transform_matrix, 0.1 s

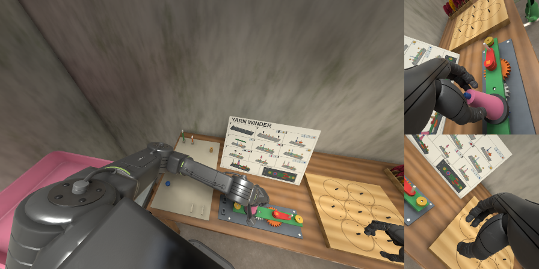R 403 -371 213, 1 0 -100, 90 43 1, 33, tips 12 16 104, 20 62 105, 5 62 105, -9 34 55, -18 33 50. L 376 -61 123, 0 -2 -100, -71 71 -1, 32, tips 12 -17 104, 20 -60 105, 5 -61 105, -8 -35 50, -18 -34 45. Base. Camera 123 37 699, 61 34 -72, 49 -87 0
right matrix: -0.425 0.905 0.005 0.403 0.905 0.425 0.003 -0.371 0.000 0.006 -1.000 0.213; gripper: 0.033; thumb: 0.012 0.016 0.104; index: 0.020 0.062 0.105; middle: 0.005 0.062 0.105; ring: -0.009 0.034 0.055; little: -0.018 0.033 0.050
left matrix: -0.709 -0.705 -0.001 0.376 -0.705 0.709 -0.021 -0.061 0.015 -0.014 -1.000 0.123; gripper: 0.032; thumb: 0.012 -0.017 0.104; index: 0.020 -0.060 0.105; middle: 0.005 -0.061 0.105; ring: -0.008 -0.035 0.050; little: -0.018 -0.034 0.045
base: 0.000 0.000 0.000

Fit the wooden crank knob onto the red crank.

right gripper: 0.034; thumb: 0.012 0.017 0.104
left matrix: -0.709 -0.705 0.000 0.376 -0.705 0.709 -0.021 -0.061 0.015 -0.014 -1.000 0.126; gripper: 0.033; thumb: 0.012 -0.016 0.104; index: 0.020 -0.061 0.105; middle: 0.005 -0.062 0.105; ring: -0.008 -0.034 0.053; little: -0.018 -0.033 0.048
